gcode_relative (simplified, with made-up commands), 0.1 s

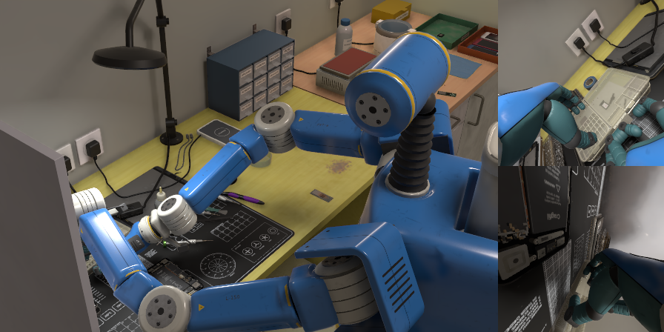R 696 89 764, 78 -14 -61, 18 98 0, 30, tips 16 16 107, 16 78 108, 6 43 74. L 744 123 807, 1 0 -100, -92 38 -1, 50, tips 14 -15 124, 21 -80 126, 4 -80 125. Base. Camera -77 977 1848, 33 -74 -59, -91 -41 0

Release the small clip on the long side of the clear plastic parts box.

T1 G91 G1 X0.0 Y0.0 Z0.0 A0.0 B0.0 C0.0 S30.5
T2 G91 G1 X0.0 Y0.0 Z0.0 A0.0 B0.0 C0.0 S51.7
T2 M100 (thumb) 1.3 -0.5 0.4
